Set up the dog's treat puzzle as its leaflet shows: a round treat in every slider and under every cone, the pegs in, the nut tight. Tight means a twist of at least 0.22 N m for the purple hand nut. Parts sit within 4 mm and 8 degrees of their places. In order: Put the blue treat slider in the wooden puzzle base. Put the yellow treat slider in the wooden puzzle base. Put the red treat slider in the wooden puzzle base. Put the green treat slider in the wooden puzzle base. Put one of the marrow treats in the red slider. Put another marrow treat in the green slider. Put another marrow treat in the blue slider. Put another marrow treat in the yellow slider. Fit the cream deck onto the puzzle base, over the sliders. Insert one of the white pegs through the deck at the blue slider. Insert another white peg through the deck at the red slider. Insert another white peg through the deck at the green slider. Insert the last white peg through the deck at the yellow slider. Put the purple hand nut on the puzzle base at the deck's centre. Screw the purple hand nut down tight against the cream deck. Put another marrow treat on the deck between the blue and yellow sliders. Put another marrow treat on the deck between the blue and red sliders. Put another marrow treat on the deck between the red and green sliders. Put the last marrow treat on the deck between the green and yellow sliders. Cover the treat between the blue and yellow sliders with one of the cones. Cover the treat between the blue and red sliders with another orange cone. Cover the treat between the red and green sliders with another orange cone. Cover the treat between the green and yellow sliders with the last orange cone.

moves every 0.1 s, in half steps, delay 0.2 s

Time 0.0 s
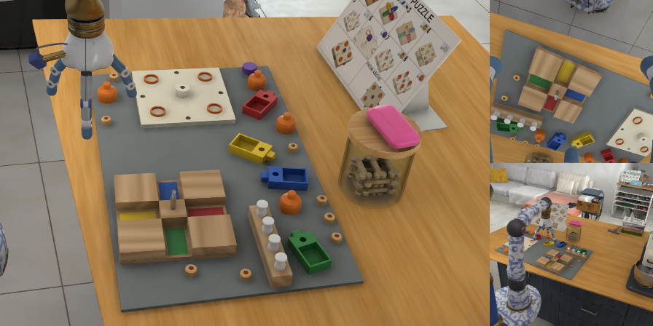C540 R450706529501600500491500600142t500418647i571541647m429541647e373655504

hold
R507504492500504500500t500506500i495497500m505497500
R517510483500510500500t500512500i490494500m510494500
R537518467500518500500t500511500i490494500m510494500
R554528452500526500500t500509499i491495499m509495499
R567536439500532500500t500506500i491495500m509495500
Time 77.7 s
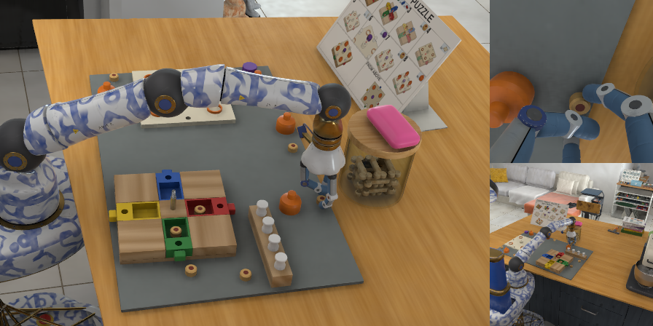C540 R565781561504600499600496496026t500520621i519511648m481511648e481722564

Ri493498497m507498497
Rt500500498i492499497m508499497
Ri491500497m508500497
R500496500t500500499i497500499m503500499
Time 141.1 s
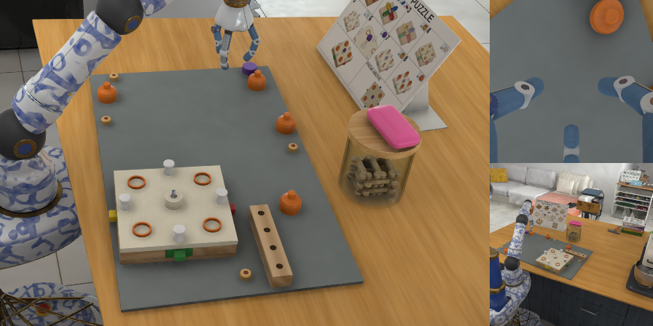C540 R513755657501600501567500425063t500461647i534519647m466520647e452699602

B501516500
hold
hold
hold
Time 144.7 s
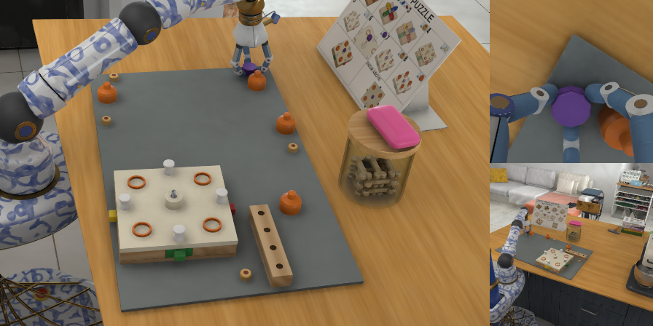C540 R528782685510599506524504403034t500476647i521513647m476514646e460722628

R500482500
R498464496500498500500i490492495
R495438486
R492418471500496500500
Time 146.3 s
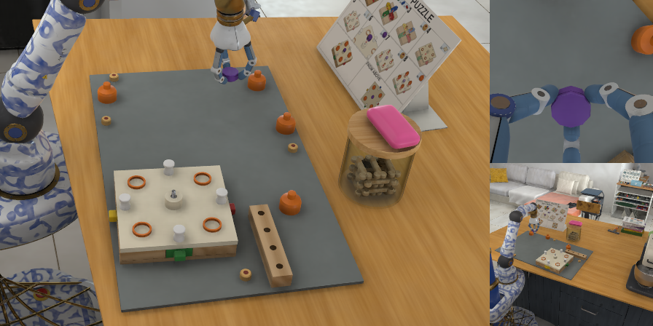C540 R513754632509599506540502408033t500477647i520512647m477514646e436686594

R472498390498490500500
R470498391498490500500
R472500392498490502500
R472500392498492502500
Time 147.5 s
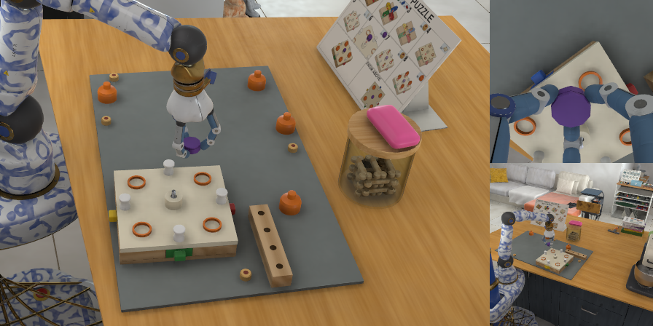C540 R494754562508599507558501418033t500477647i520512647m477514646e412678581

R478512418498496500500
R484522441
R492526467500498502500t500510496i489490495m511493496
R497522488t500509496i490491495m509493496
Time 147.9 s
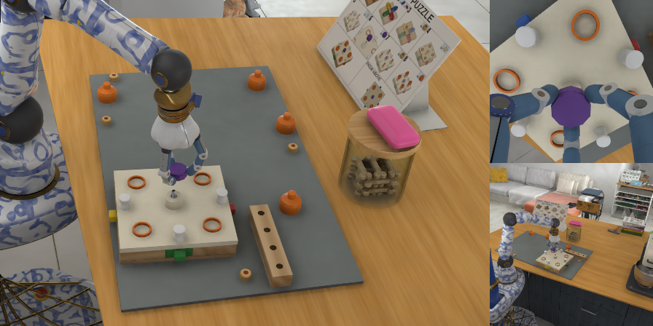C540 R488756543508599506561500421033t500477647i520512647m477514646e413678578

R500514498i491492496m508494497
R500504500498500500500
hold
hold
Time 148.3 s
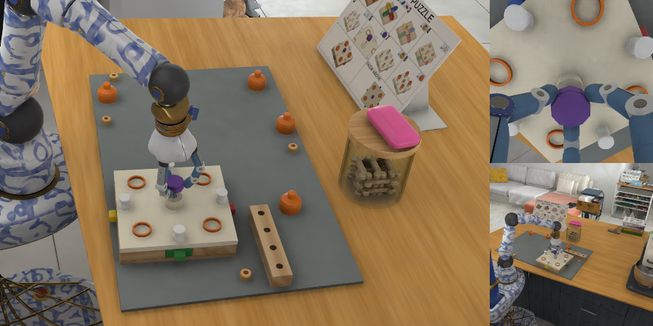C540 R487760540507600506561501421034t500476647i521512647m477513646e415679576

R500500502
R500502500
R500506498502502502500
R500508498
R500508500
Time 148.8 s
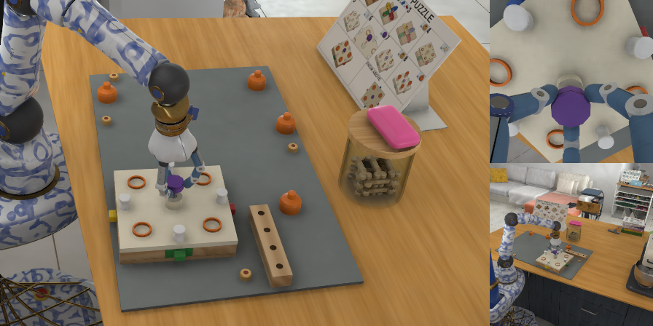C540 R487760540507600506561500421034t500477647i521512647m477513646e415679576

R500508500
R500512500i489492495m509493496
R500510500t500509497i490493496
R500510500
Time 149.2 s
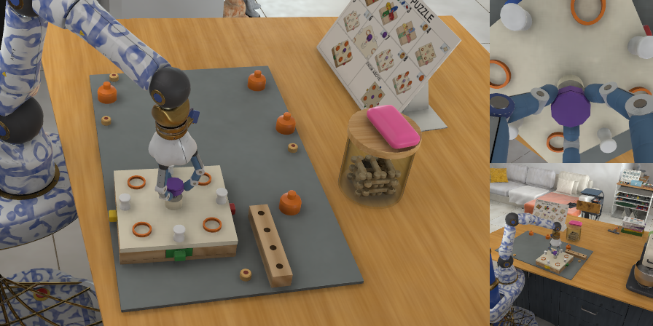C540 R487762540506600507561502420034t500476647i521512647m477513646e416679576

hold
Rm508495497
Rt500511496i489492495m510494496
Rt500512495i488491494m511493495
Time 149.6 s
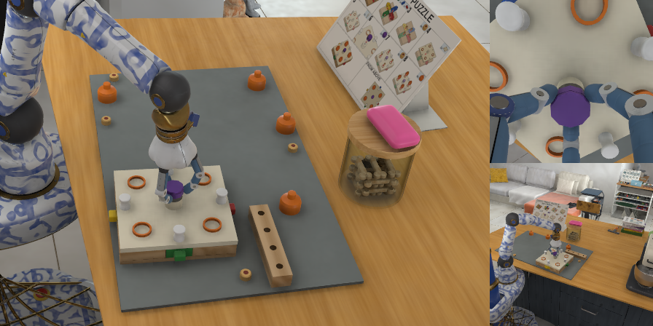C540 R487764540506600507561502420034t500476647i521512647m477513646e416679576

R500502498500506500500t500513495i486490494m512492495
R500502498502542502500
R500502500504582506500
R500502500505602508500
R500502500507606509500
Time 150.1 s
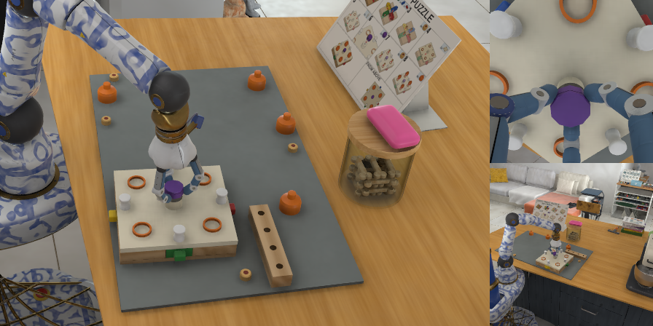C540 R487764540507600507543503410033t500476647i521511647m478513646e416679576

R500502500507606509500
R500502500505606508500
R500502502505606508500
R500502502507606509500i486492494m511490495
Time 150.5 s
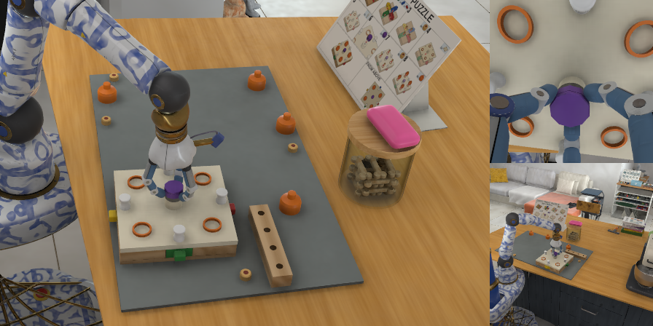C540 R487764539506600507468508406033t500476647i521511647m478514646e417679576

R500502502507606509500
R500502504507606509500
R500502504507606509500
R502502504507600509500
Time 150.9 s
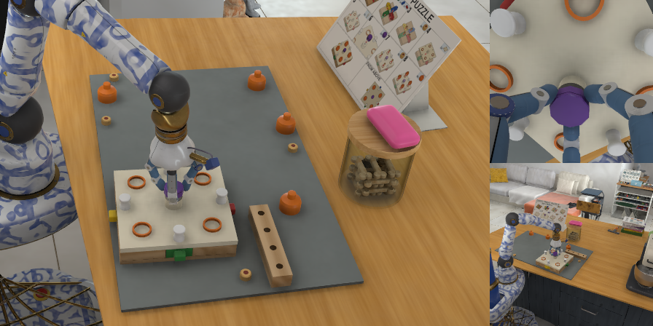C540 R487764539506600506411508456033t500476647i520511646m477513646e417679577

R502502504506564504500
hold
hold
hold
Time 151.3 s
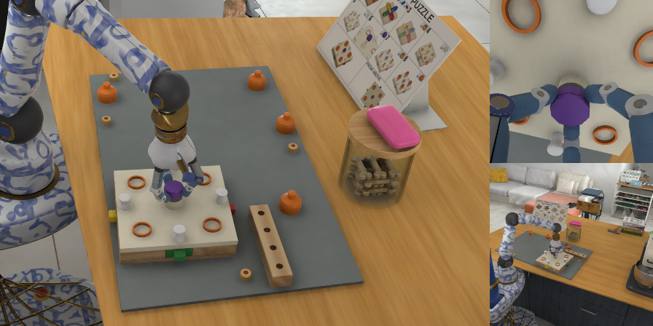C540 R487764539506600506401506511033t500476647i520512646m477513647e417679577

R502500504494500506500t500506498i493495498m506495497
R502496504487500511500t500499500i499500500m501500500
R502496504489500509500i501500500m499501500
Rt500499500i501501500m498501500
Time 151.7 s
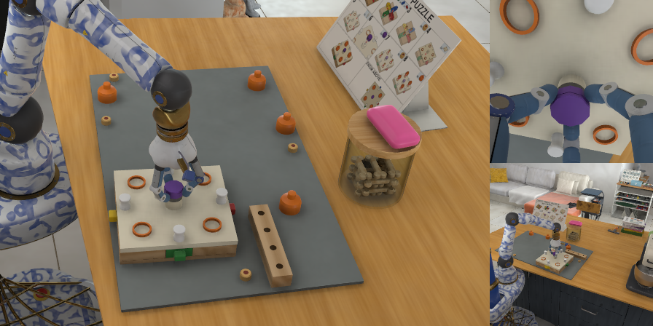C540 R487764539504600502401503511034t500476647i521512647m477513647e417679578

Rt500498500i501501499m498501500
R500500500502492500500t500497500i501501499m497501500
R500500500502454500500t500495500i504502500m496502500
R500500500500414500500i504502500m498501500
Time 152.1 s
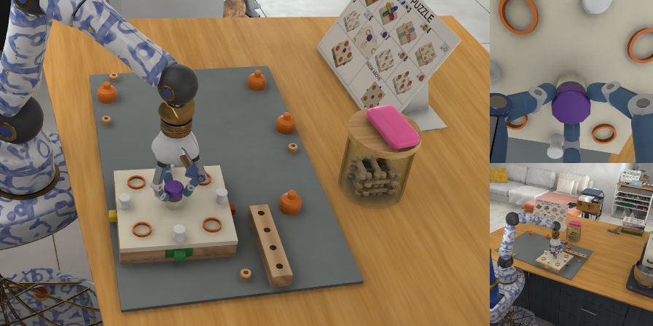C540 R487763539501600499401501510039t500473647i523513647m475515647e418679578

R500500500500392500500m499500500
R500500500500388500500
R500500500500388500500
R498500500500388500500
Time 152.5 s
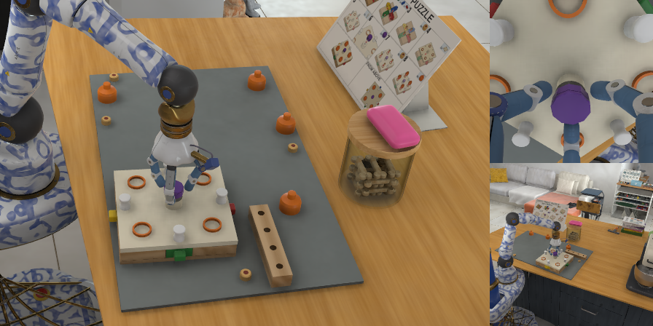C540 R487763539501600499414500450046t500469647i527515647m473516647e418679578

R500500500500388500500
R500500500500388500500
R500500500500388500500
R500500500500388500500e495500492
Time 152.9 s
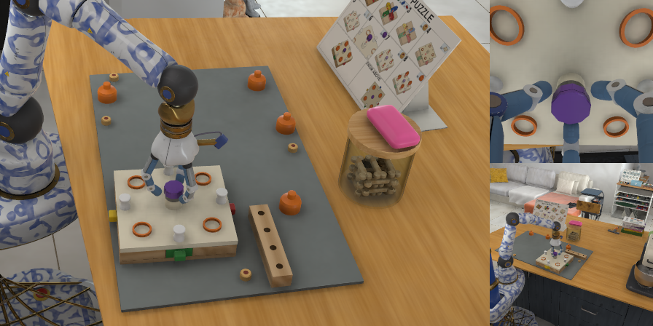C540 R487763539501600499478499402047t500469647i527516647m473516647e418679577

R500500500500388500500
R500498500500388500500
R500498502500388500500
R500500500500388500500
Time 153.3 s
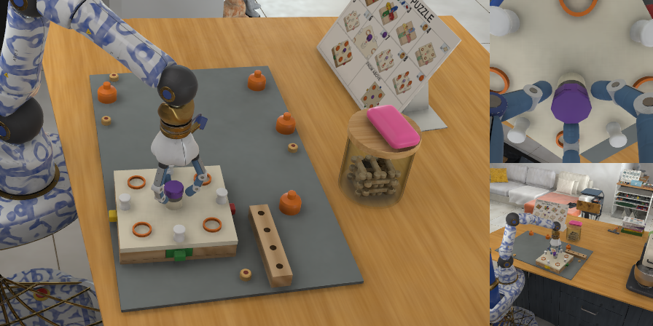C540 R487764539501600499558499419047t500469647i527516647m473516647e417679576

R500500498500388500500
R500500500500388500500
R500500500500388500500
R500500500500388500500
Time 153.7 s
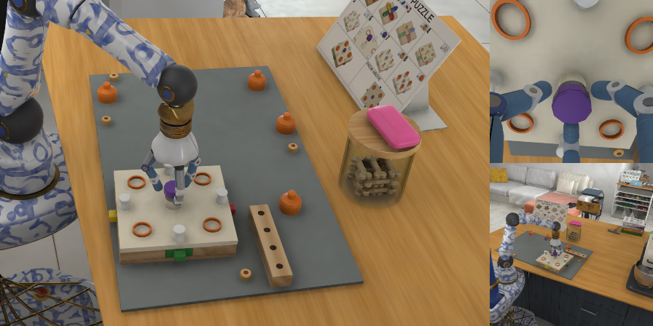C540 R487763539501600499599499488047t500469647i527516647m473516647e417679576

R500500500500390500500
R500500500500388500500
R500500500498388500500
R500500500498388500500
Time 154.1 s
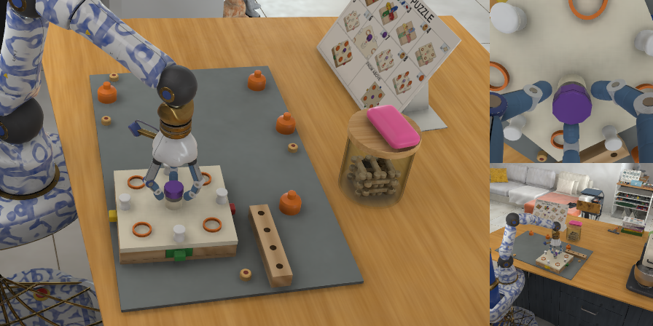C540 R487764539501600500576499565047t500469647i527516647m473516647e417679575

R500498500500388500500
R500498500500396500500
R500500500500436500500
R500500500500476500500
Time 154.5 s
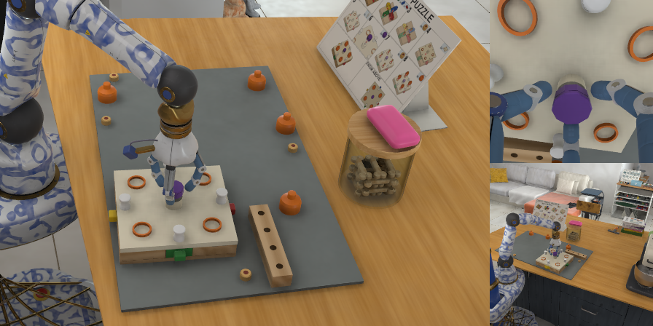C540 R487763539501600500504500600047t500469647i527516647m473516647e417679575

hold
hold
Rt500504500i498499500m503498500
Rt500507500i496498500m505497500
R502502500m505497500
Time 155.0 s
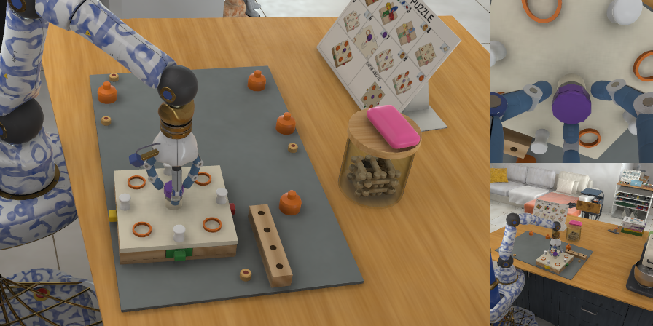C540 R487763539501600500484500599047t500469647i527516647m473516647e417679575

Rt500507500i496497500m505497500
R500500500t500501499i496497500m505497500
R500500502500508500500i499500500m502499500
R500500502500546500500t500507497i495497497m506497497
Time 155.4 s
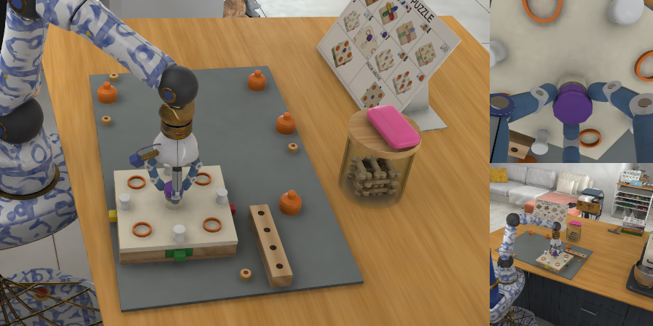C540 R487764539501600500485500599036t500475648i524514647m478513647e417679575

R500500500500588500500t500512496i490495496m510494495
R500500500500608500500t500514495i486494494m513492493
R500500500500614500500t500513495i485493494m513491493
R500500502500614500500
